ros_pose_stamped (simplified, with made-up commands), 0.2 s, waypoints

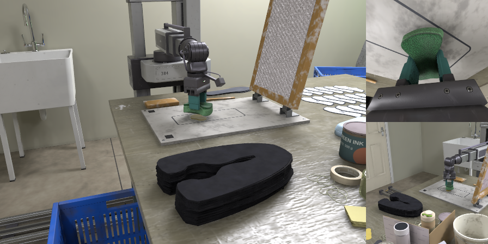R 618 -36 62, 0 0 -100, 65 -76 0, 35. Base. Camera 1616 -385 387, -90 26 -35, 29 96 -3
pose: {position: {x: 0.6176, y: -0.0358, z: 0.0621}, orientation: {x: 0.939, y: 0.344, z: 0.002, w: 0.000}}
gripper: {position: 0.0348}
base: {forward: 0.0000, left: 0.0000, turn_left: 0.000}

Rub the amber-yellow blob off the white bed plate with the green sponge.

pose: {position: {x: 0.6183, y: -0.0352, z: 0.0622}, orientation: {x: 0.939, y: 0.344, z: 0.000, w: 0.001}}
gripper: {position: 0.0327}
base: {forward: 0.0000, left: -0.0002, turn_left: 0.000}
